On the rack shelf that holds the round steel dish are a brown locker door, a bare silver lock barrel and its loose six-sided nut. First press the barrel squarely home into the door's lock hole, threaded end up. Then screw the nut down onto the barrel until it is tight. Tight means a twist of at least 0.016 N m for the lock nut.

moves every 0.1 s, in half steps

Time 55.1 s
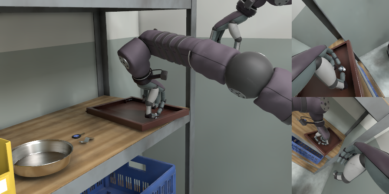C515 R561539504500600500416500554029t515520639i521564640m504564640r488566636l473568621e677495492 L504587498500600500453500412015t515481622i516436622m507465578r491467568l478468561e552536411

hold
Lr500500501
hold
R501502498t500504500i500495500m500496500r500495500l500495500
R493518491504504506500 L501494498500492500500
R483538482510506513500t500504500i500495500m500496500r500495500l500495500 L501488498500484500500e502490484
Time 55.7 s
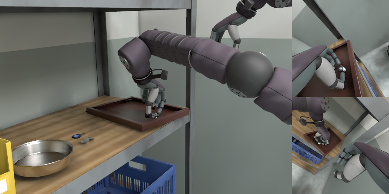C515 R561540504500600500416499555023t515523639i521560640m504561640r488562636l473564621e677495492 L504587498500600500454500411015t515481622i516436622m507465579r491468570l478468562e552536411

R470564473518510520500t500503500i500495500m500496500r500495500l500495500 L502480496500472500500
R463584465522512526500t500503500i500495500m500496500r500495500l500495500 L503474497502464501500
R453596461525514530500t500503500i500495500m500496500r500495500l500495500 L504474495502460501500
R447598465524514531500t500503500i500495500m500496500r500495500l500495500 L506474492500460500500
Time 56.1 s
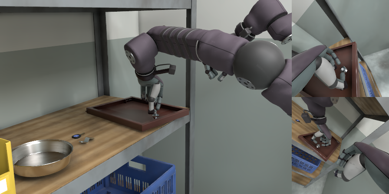C515 R552556499484597516423478560013t516527639i521553641m504556640r487555636l473557621e675494491 L504583498500600500475500403015t515481622i516436622m507465579r491468570l478468562e555530405

R437592478523512533500t500504500i500495500m500496500r500495500l500495500 L506478485500460500500
R428584496523512533500t499504500i500495500m500495500r500495500l500494500 L508480482500458500500
R421570517523512533500t499504500i500495500m500495500r500495500l500494500 L508484480500458500500
R417556533522514531500t500504500i500496500m500495500r500496500e398516449 L509486478500458500500
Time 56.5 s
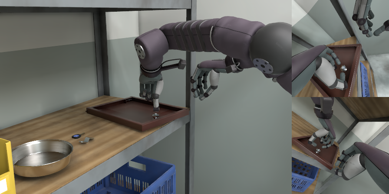C515 R538570499468589532434455560001t515532639i521547641m504549640r487548636l473550621e662495484 L505580494500600500501500400015t515481622i516436622m507465579r491468570l478468562e561521399

R427540539519512527500t500504500m500495500 L509488478500460500500
R443526533515508521500t500504500m500497500 L508488475502460501500
R467512521509504515500t500504500 L510488476499458502500
Rt500502500i500498499 L510488476499458502500
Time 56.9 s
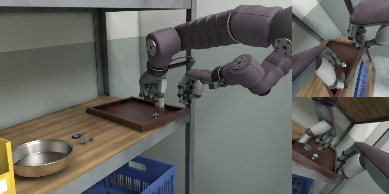C515 R528575505461582541443443559000t515535640i521546641m504546640r487547636l473549621e648498478 L506579490500600500527500404015t515481622i516436622m507465579r491468570l478468562e569513395

Rt501508497i499495497m500498499 L512490477500458500500
Rt501509497i499494497m500497499 L510490476500460500500
Rt501503499i500498499m500499500 L510492476500460500500
L510490476499460502500
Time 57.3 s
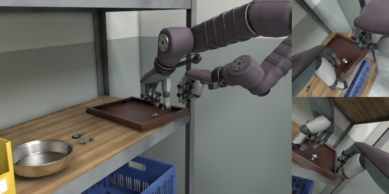C515 R528575506460582541443443559000t515536639i521546641m504545640r487547636l473549621e648498478 L507577486500600500550500414015t515481622i516436622m507465579r491468570l478468562e577507393

L510490476499458502500
Ri499497499 L509490478500460500500
L508494482500466500500
L506494485500474500500
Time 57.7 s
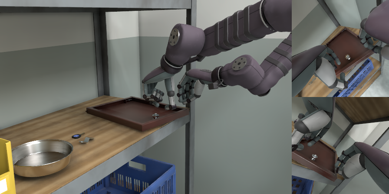C515 R528575506460582541443443559000t515536639i521546641m504545640r487547636l473549621e648498478 L508576482500600500569500428015t515481622i516436622m507465579r491468570l478468562e583503392

L506496492499484502500
hold
hold
L503500499500500500500
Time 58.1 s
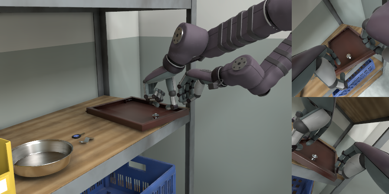C515 R528575506460582541443443559000t515536639i521546641m504545640r487547636l473549621e648498478 L509576481499600500573501431015t515481622i516436622m507465579r491468570l478468562e585502391

Rt500502499i500498499
Li500499501
L502498501t515492504i499488506m499500507r500500502
Rt501503500i499497499 Lt543470501i500457512m498488540r500502520l500501508
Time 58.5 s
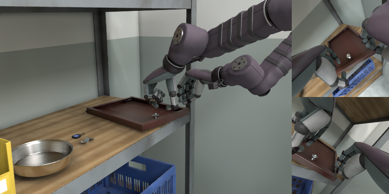C515 R528575506460582541443443559000t515536639i521546641m504545640r487547636l473549621e648498478 L509576481500600500572500431015t526476625i515426628m506466586r491468572l478469563e585502391

Lt556446487i503427499m497435564r496470560l495491538
Lt540432469i511428482m498380535r492406558l484445555
Lt505433459i510461483m500385489r492381518l480404527
Lt486456472i507486489m501437470r495409476l484413491
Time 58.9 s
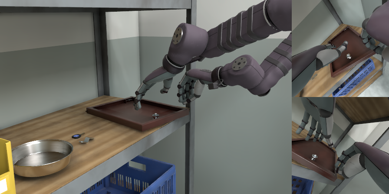C515 R528575506460582541443443559000t515536640i521546641m504545640r487547636l473549621e648498478 L509576481500600500572500431035t575393588i525348617m504339626r483360629l458390615e585502391

Lt488482488i503493493m501487490r499472484l496460482
Lt495499502i502499499m500514511r500496496l500490491
Lt495510513i503511511m500564527r502535520l502507506
Lt487517519i503530523m501618495r506597510l508555519
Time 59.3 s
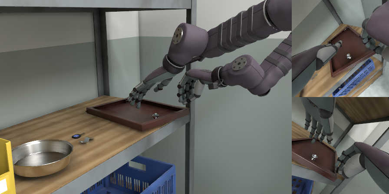C515 R528575506460582541443443559000t515536640i521546641m504545640r487547636l473549621e648498478 L509576481500600500572500431008t562390593i529352622m505383645r484371634l458376607e585502391

Lt476521517i502533522m501609441r509618458l518596490
Lt476516509m499558428r507577427l519582449
Lt484510504i500510505r503520441l512536444
Ri500498499 Lt494504500i500504502r500499477
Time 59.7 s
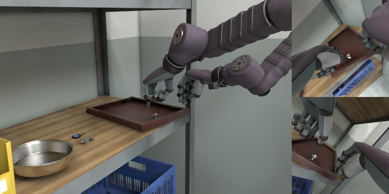C515 R528575506460582541443443559000t515536640i521546641m504545640r487547636l473549621e648498478 L509576481500600500572500431000t535410606i530381640m505470574r492472565l478471564e585502391

Rt500503499 Lt499502500m500499492r499498492l501500493
R502500501 Ll500499494
R502510501 L503508499t500501500
R502522501500502500500t501503499i500497499 L503520499l500500498
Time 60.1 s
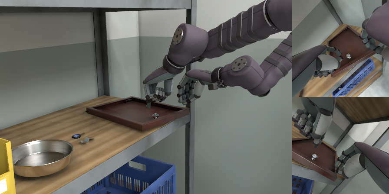C515 R528576506460582541443443559000t514536639i521546641m504545640r487547636l473549621e647498478 L509577481500600500572500431000t535411606i530383640m505469567r491471561l479470557e585502391

R500528500 L503530499l500499499
R501528498 L502532501
R502522501 L502528501
R504520502 L504520502
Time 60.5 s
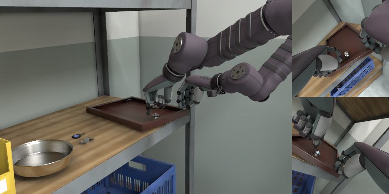C515 R528580506460582541443443559000t515537639i522546641m504545640r487547636l473549621e644499477 L509582481500600500572500431000t535411606i530383640m505469567r491471561l479469556e584503392

R504518502t501505498i499496498m500499499 L503514499500500500500
R502516501t502513496i498492496m500497498 L503508499
R502514501t502517494i498488494m500495497
Rt502514494i498488494
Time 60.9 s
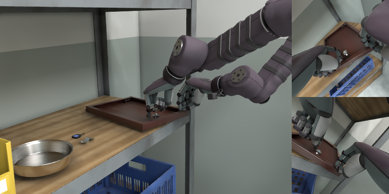C515 R528582505460582542444442559000t514542637i522547641m503546640r487547636l473549621e643500477 L509584481500600500572500431000t535411606i530383640m505469567r491471561l479469556e584503393

Rt502511496r500496500l500496500 L502500501
Rt502506498i498490496m501495499
Rt502501500i499492497m501497499
Rt501499501i499493498m501498500 L503498503
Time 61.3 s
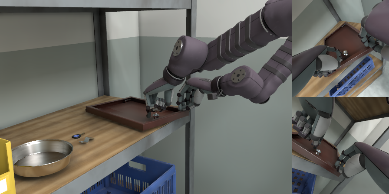C515 R528582506460582542444442559000t515542637i522548642m504545640r487543636l473545621e643500477 L509584481500600500572500431000t535411606i530383640m505469567r491471561l479469556e584503393

L512498512
Rm500497499 L523498523
L531498526
L530498521
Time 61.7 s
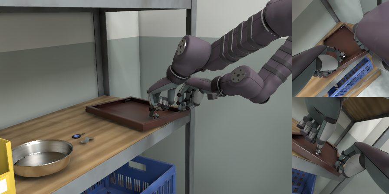C515 R528582506460582542444442559000t514542637i522548642m504546641r487543636l473545621e643500477 L512584484500600500573500431000t535411606i528380640m505469567r491471561l479469556e584503394

L533498514
L533500503
L531500489
L524500478i500506502
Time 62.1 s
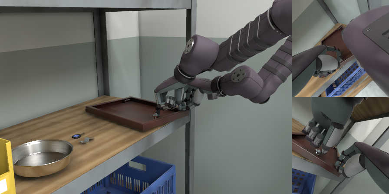C515 R528582506460582542444442559000t514542637i522548642m504546641r487543636l473545621e643500477 L518584485500600500572501431000t535411606i532379639m505469567r491471561l479469556e587501393

L512500470i499506502
L501500466i497506502
L489498469i497504501
L478498474i496501501
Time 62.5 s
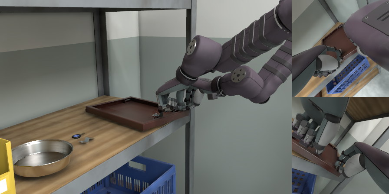C515 R528582506460582542444442559000t514542637i522548642m504546641r487543636l473545621e643500477 L518584480500600500572500431000t535411606i531387641m505469567r491471561l479469556e589500390

L473498487i497500500
L472500499i499499500
L476500512i501497499
L481498520
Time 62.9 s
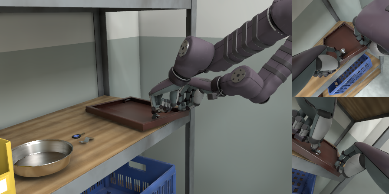C515 R528582506460582542444442559000t514542637i522548642m504546641r487543636l473545621e643500477 L512585480500600500573500431000t535411606i528387642m505469567r491471561l479469556e586501391

L491498527i502495498
L502498531i502495498
L514498530i503495498
L525496523
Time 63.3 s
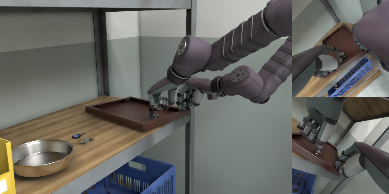C515 R528582506460582542444442559000t514542637i522548642m504546641r487543636l473545621e643500477 L512584485500600500573500432000t535411606i529379639m505469567r491471561l479469556e585502394

L530498512
L532498500i502503501
L529500488
L524500479i500504502
